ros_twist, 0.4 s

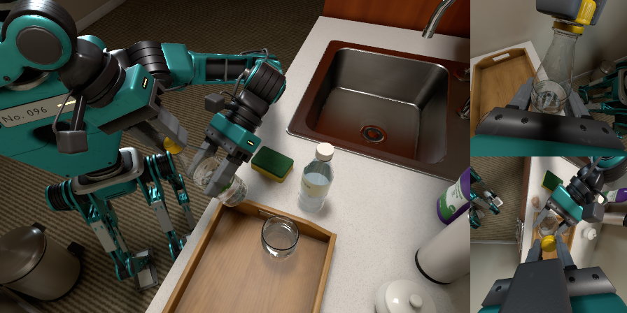R 308 226 284, 9 42 -90, 34 84 43, 30. L 324 259 173, 37 -74 -57, -93 -29 -23, 57. Camera 631 242 616, -60 16 -78, 33 94 -6

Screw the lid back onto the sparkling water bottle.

right_twist: {linear: {x: 0.000, y: 0.000, z: 0.000}, angular: {x: 0.00, y: -0.02, z: 0.02}}
right_gripper: {position: 0.051}
left_twist: {linear: {x: -0.001, y: 0.000, z: 0.000}, angular: {x: 0.01, y: -0.01, z: 0.02}}
left_gripper: {position: 0.052}
